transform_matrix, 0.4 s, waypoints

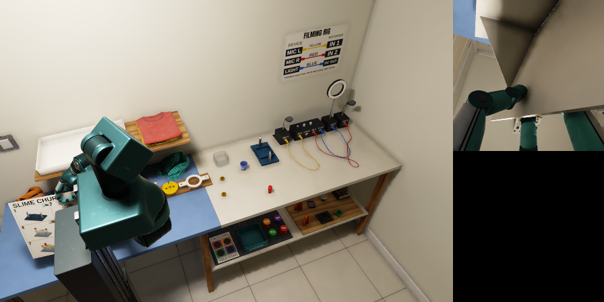R -248 447 1176, -65 -17 -74, -4 -97 26, 0, tips 0 -11 152, 6 4 152, -4 2 151. Base. Camera 114 -584 2196, 25 69 -68, 93 -36 -2
matrix: 0.762 -0.042 -0.647 -0.248 -0.197 -0.966 -0.169 0.447 -0.617 0.256 -0.744 1.176; gripper: 0.000; thumb: 0.000 -0.011 0.152; index: 0.006 0.004 0.152; middle: -0.004 0.002 0.151
base: 0.000 0.000 0.000

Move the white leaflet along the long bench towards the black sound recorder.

matrix: 0.760 -0.042 -0.648 -0.245 -0.197 -0.966 -0.169 0.447 -0.619 0.257 -0.743 1.177; gripper: 0.029; thumb: 0.000 0.014 0.137; index: -0.022 -0.012 0.127; middle: 0.024 -0.013 0.126
base: 0.074 0.000 0.003
